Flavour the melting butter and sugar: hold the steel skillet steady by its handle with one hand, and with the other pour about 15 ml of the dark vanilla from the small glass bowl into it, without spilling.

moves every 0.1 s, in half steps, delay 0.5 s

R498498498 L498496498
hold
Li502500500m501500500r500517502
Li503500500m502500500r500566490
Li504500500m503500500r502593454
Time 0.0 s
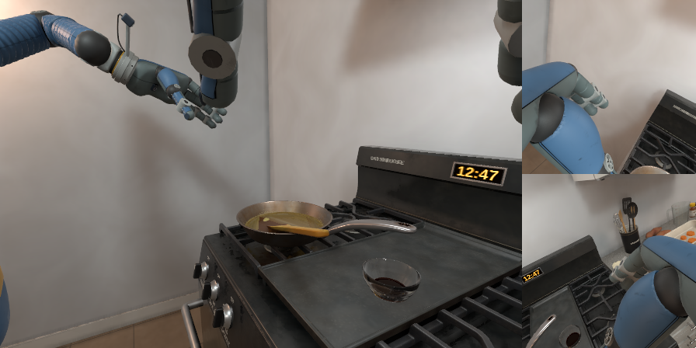C511 R515489288521567571596501471154t526483696i537667699m507668700r478668694e418366291 L459490446571567479470503405154t526517696i537333699m507332700r478331694e319415490

Lm503500500r504576417
Lr504533429
hold
Lr500500490
Rt500501500i500499500m500499500r500499500 Lt500499500i500501501m500501500
R499498496500498498500t500509502i500491501m500491500r500491500 L501498494502502500500t500491502i500513501m500509500
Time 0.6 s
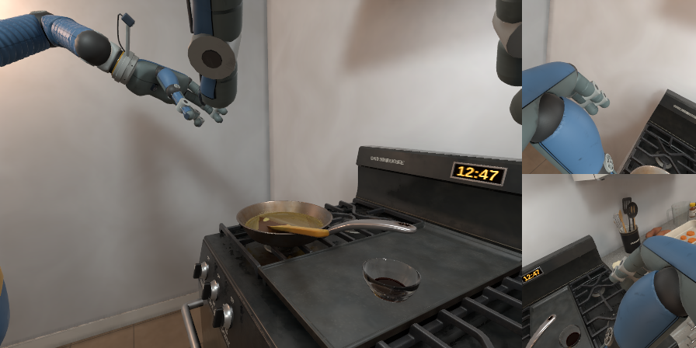C511 R515489289521568571596501471154t526483696i537667699m507668700r478668694e417366291 L459490446571567479470502405154t526517696i541333699m510332700r479419663e319416490

R500498498497496496500t500512502i500487501m500488500r500488500 L502498490504504499500t500486502i500515501m500512500
R500498498495492495500t500515501i500487500m500488500r500488500 L509498480508510499500t500487501i500511500m500512500
R500500500493486491500t500511500i500488500m500488500r500488500 L518500471514516498500t500492500i500510499m500512500
R502500502490478487500t500509499i500488500m500488500r500488500 L528500459520526497500i500504500m500512500
R503502504487472482500t500511500i500487500m500488500r500488500 L539502448528534496500i500504500m500505500
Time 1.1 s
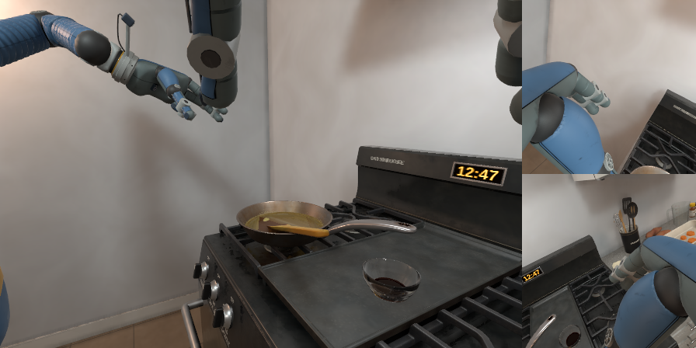C511 R515489288521568571596501471154t526484697i537665699m507667700r478667694e417366291 L459490446571567479470502405154t526517696i541334699m511333700r482436607e319415490

R505504505482464476500t500512500i500488500m500488500r500488500 L547502436533540493500t500496498i501502500m500504500
R505506505480458473500t500512500i500488500m500488500r500488500 L554504427537546492500t500499500i500503500r500500499
R505508507477454471500t500510500i500488500m500488500r500488500 L557506421539550492500t500489501i500508500m500508499r500499496e563498491
R505510507477454471500t500509500i500495500m500488500r500488500 L559506418542552494500t500498500i500501500m500501500r500499500e563500491
R505512507477452469500t500510500i500495500m500495500r500495500 L558508417542554494500t500489500i500504500m500504500r500500498e565500488
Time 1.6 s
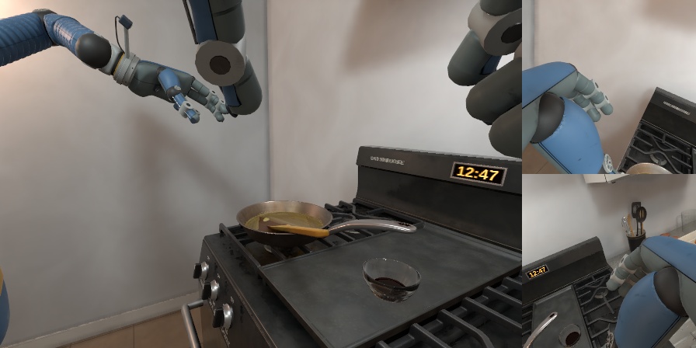C511 R515490289518570569598494481111t527506698i537641700m507644700r478644694e421367289 L463490441569569478459512409122t527501698i541353700m511354700r481436607e323414489

R503512510477452469500t500502500i500496500m500495500r500495500 L558508417541554492500t500501499i500497500m500497500r500501502
R503514510477452469500t500502500m500497500 L558510417541554492500m500497500
R503516510477452469500t500499500i500499500m500499500e555530492 L558512417541554490500r500500502
R503520510477454469500t500507500i500497500m500499500 L558514417541554492500t500501500
R502522512477452469500t500503500i500499500 L558518417541554492500
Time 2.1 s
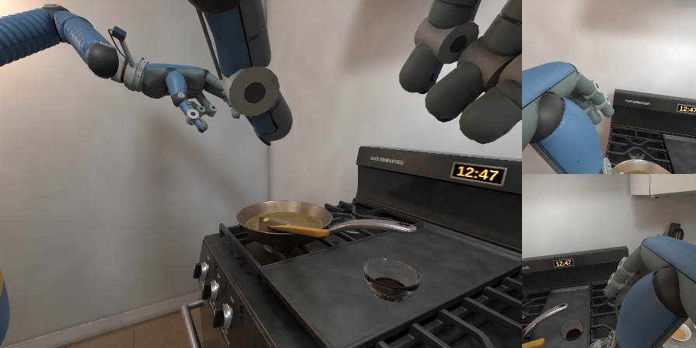C511 R516492291513577562596475512078t527523698i537626700m507626700r478626694e430370285 L475492427563573475434534433108t527493698i542359700m511359699r481435605e334412487

R502522512479454471500t500505500i500497500m500497500 L558518417541554492500
R500520512480458473500t500499500i500501500m500499500 L558520417541554490500
R501518508482464476500 L558522417541554490500
R499516508485470480500i500502500m500501500 L558524417541554490500
R497512507490476485500 L558528417539554492500
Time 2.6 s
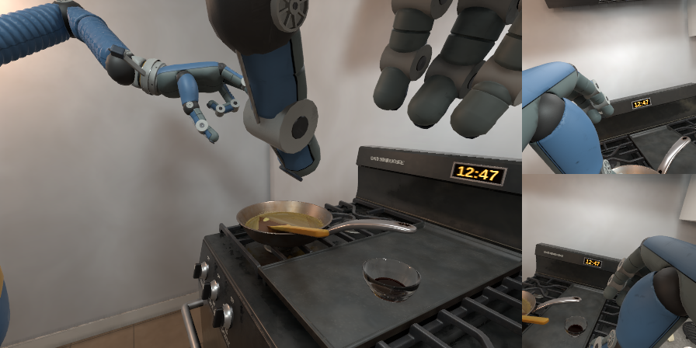C511 R517496292511583554582462543070t527527698i537622700m507624700r478624694e437373283 L485495413557578475419549468112t527494698i542357700m511356699r481436607e344410483

R499508504492482489500 L558530417539554492500
R496504503 L558532417539552490500
L558534417541552490500
L558536417541552490500
L558538417541552490500
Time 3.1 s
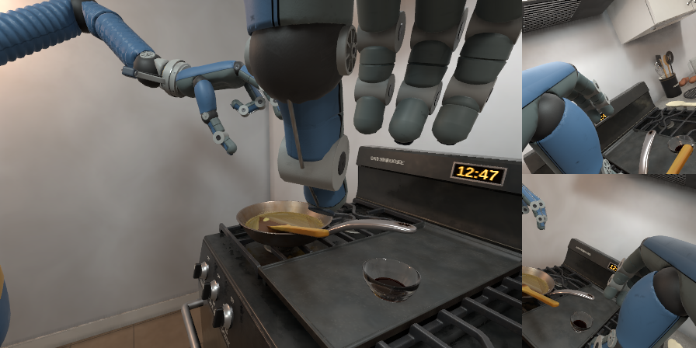C511 R518500293512588546560457567070t527527698i537622700m507623700r478624694e443377283 L497500397552583478418555513112t527494698i542357700m511356699r481435607e359409477

L556542417539552490500
L558542417539552490500
L558546417539552490500
L558546417539552490500
L556550415539554490500e603590430
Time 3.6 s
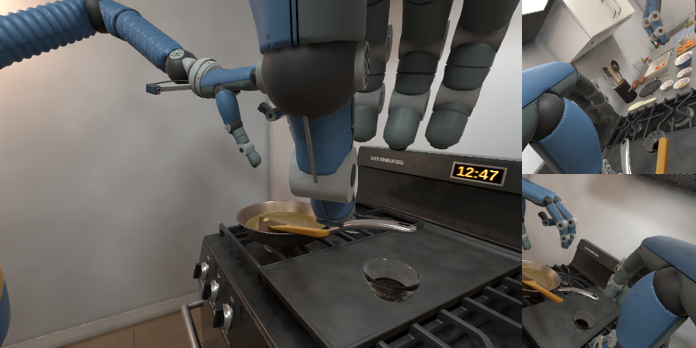C511 R518502294513589544555456571070t527527698i537623700m507623700r478624694e445379283 L509508382547587484431547555112t527494698i542357700m511356699r481435607e376412469

L556550415539552488500e601588418
L557554419537550488500e598588409
L557558423535546489500
L555560433529540492500
L553562446525532492500
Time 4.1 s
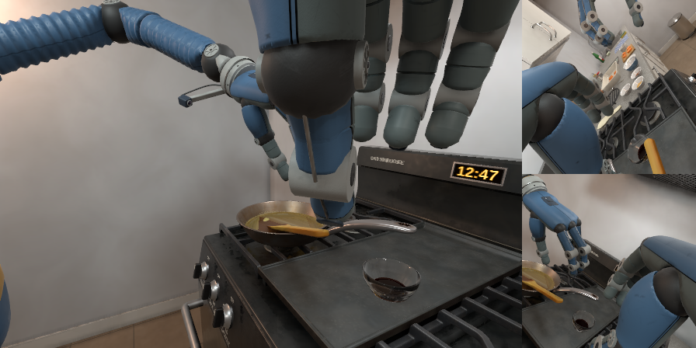C511 R518501294513589544555456571070t527527698i537623700m507623700r478624694e444378283 L521517366545589492459529586112t527494698i542357700m511356699r481435607e395422458

L544560459517524493500
R496496503 L538554472513516494500
L528544484
L519532493
L510520499
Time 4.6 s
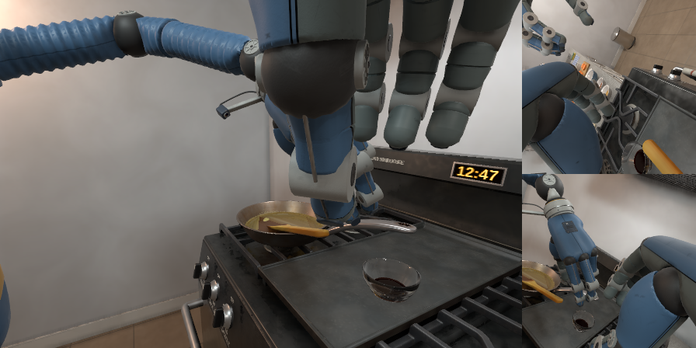C511 R518501293513589544555456571070t527527698i537623700m507623700r478624694e444378284 L533529352547588498490507599112t527494698i542357700m511356699r481435607e412436442

hold
hold
L498498500500500498500
L496496501
L496496501
